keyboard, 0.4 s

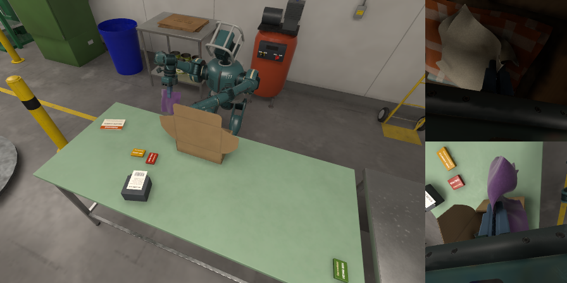R -244 758 1067, -9 96 -26, 34 28 90, 3. L -89 991 921, 20 97 -15, -91 24 34, 3. Base. Camera 1857, 2 74 68, 100 -2 0

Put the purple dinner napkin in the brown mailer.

R> x3 L> f1 z40
